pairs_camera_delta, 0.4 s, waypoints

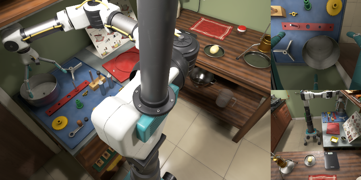R -489 -51 975, 6 64 77, -92 33 -20, 175, tips 0 -119 185, 103 60 184, -103 60 184. Base. Camera 1677, -5 -63 -78

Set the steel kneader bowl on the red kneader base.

position x=-55 y=+10 z=+26 rotation rx=+0.4 ry=-0.4 rz=+0.3 thumb thumb_x=+0 thumb_y=+0 thumb_z=+0 index index_x=+0 index_y=+0 index_z=+0 middle middle_x=+0 middle_y=+0 middle_z=+0 | base forward=+0 left=+0 turn_left=+0.0
